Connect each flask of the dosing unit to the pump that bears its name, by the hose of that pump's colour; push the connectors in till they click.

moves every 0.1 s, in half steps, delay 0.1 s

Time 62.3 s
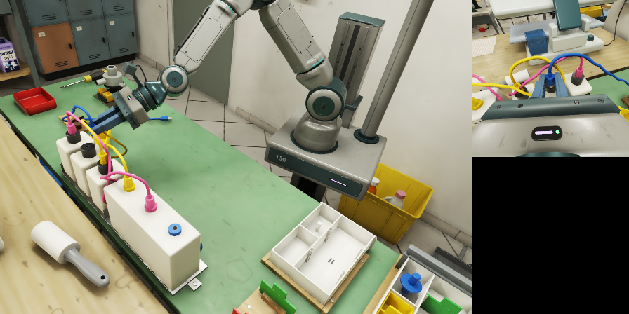C538 R420620412422540452447499585017e516546492

R487500494
R493500497
hold
hold
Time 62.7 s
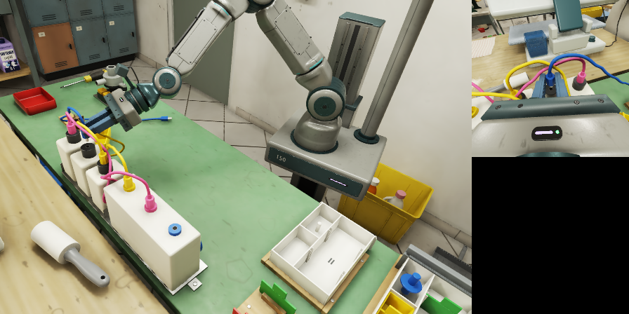C538 R418620411422540452447499585017e515547491

R500500498
R499506496
R499512496
R499516496
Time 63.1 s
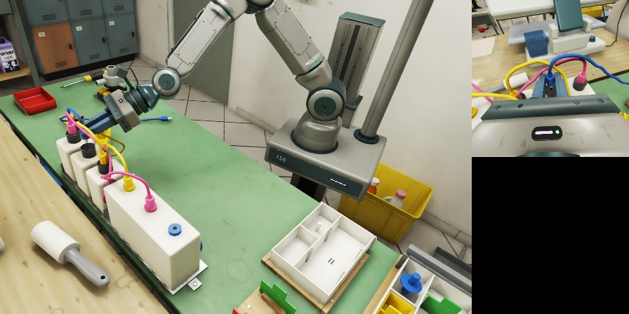C538 R417621410422540452447499585017e514548491

R500516498
R500516500
R500520500
R500526500500500498500
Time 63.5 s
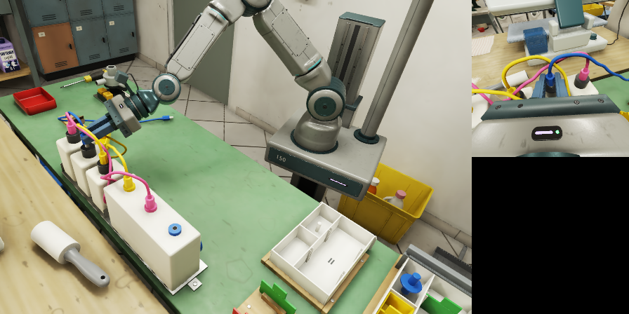C538 R418624410421539452447498585017e512550491

R500540500
R498548498
R498554498
R498548498503500493500
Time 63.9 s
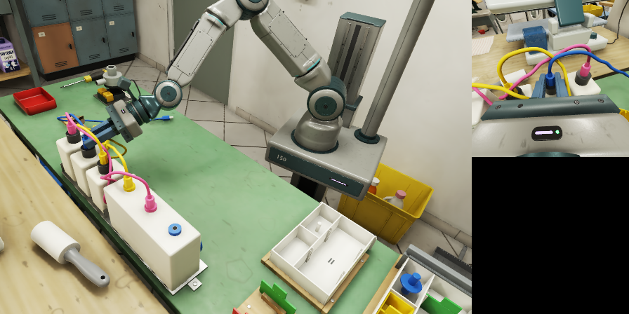C538 R418627410420536451447499585018e509553492

hold
R498534498
R498516498
R498504498
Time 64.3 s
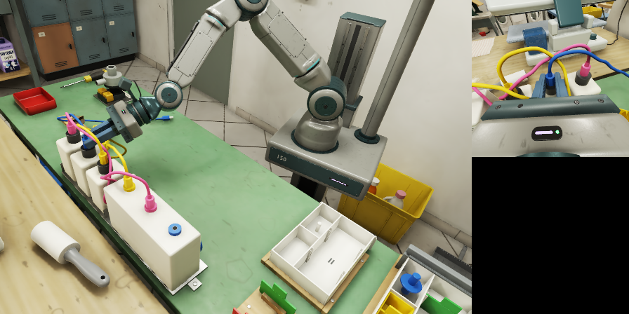C538 R418627410421537451447499585017e510553492

R500494498
R500492498e507490495
hold
hold
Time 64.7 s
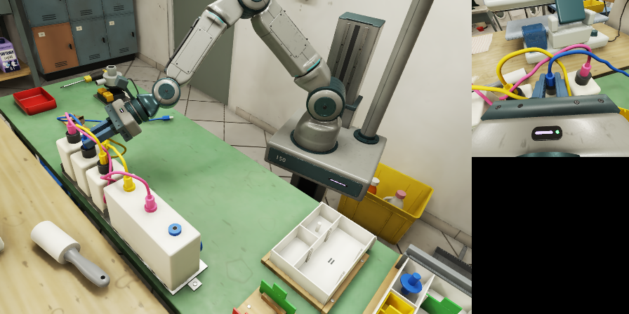C538 R417627410422541452447499585017e512551491

R500494500500500500515
R504494501
R520490513
R538476525502500498500
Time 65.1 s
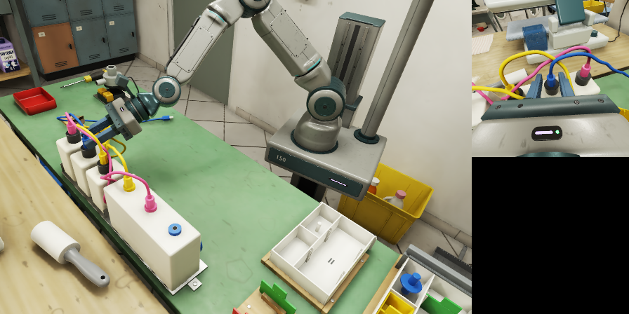C538 R419625411422540452447499585032e513549492

R552466535506500487500
R552466539511502476500
R546476548514502472500
R539486555515502467500
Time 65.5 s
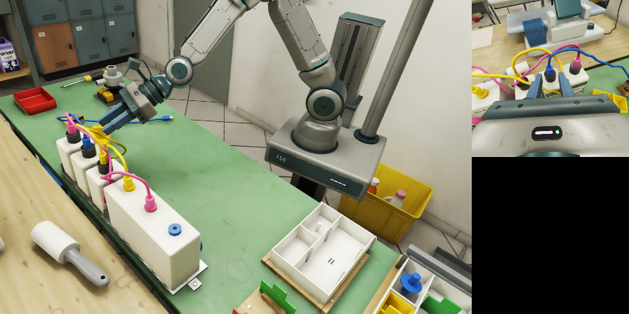C538 R429619420428554456448501586032e529536489

R528496565517504465500
R520500568517504465500
R511508571517504467500
R505514576515504467503
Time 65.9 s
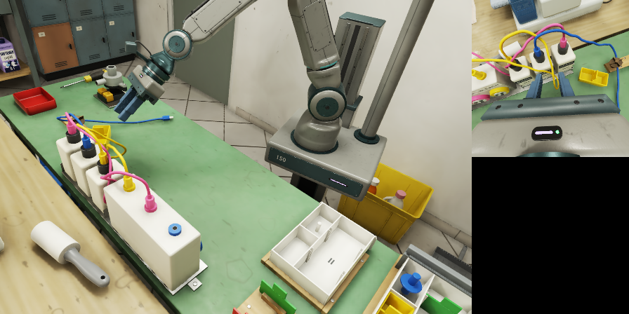C538 R434618434443575466451503587032e539530479

R505518574515504467500
R505516576517504465500
R505516574517504465500
R505518574517504467500
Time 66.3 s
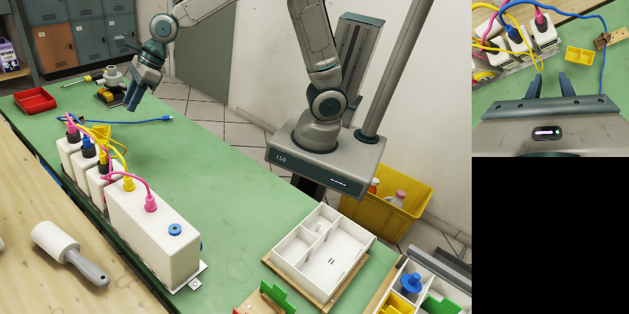C538 R435621450463590477455505589035e536532478

R507518572517504467500
R507518572515504467500
R507522572515504467500
R507526572515504467500
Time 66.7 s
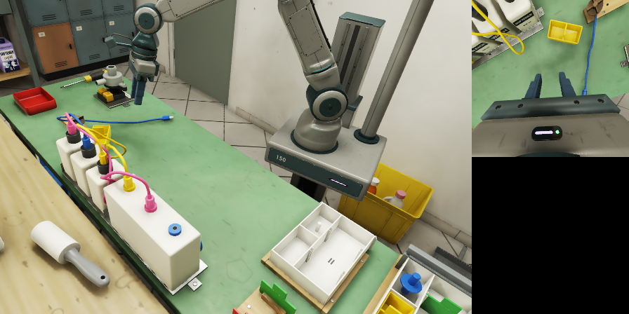C538 R437625466486598489459505591035e527537478

R508528570517504467500
R510532567517504467500
R512536565515504467500
R511538563515504467500
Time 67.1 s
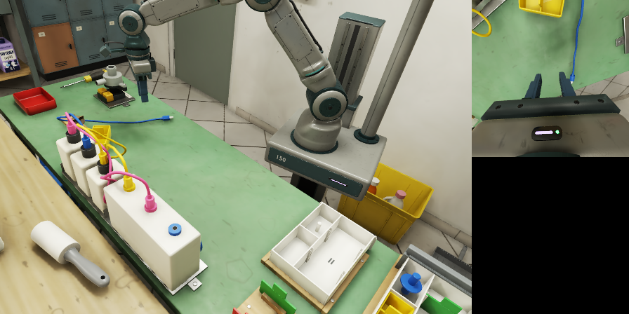C538 R439632481510599501462503592035e516545479

R511542561515504465500
R512546557515504467500
R514550553516504469500
R513548547514502472500
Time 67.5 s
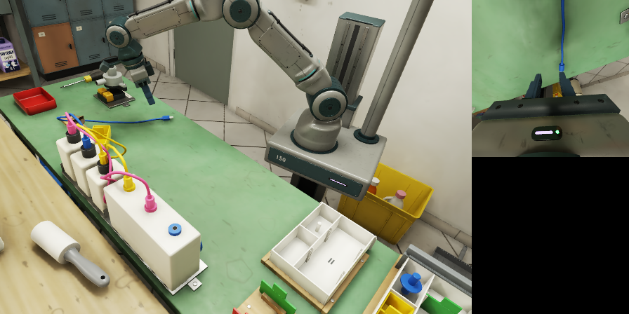C538 R441641493534593511466502594035e504558481

R512544539511502476500
R511538533509502480500
R510530525506502489500
R506524515
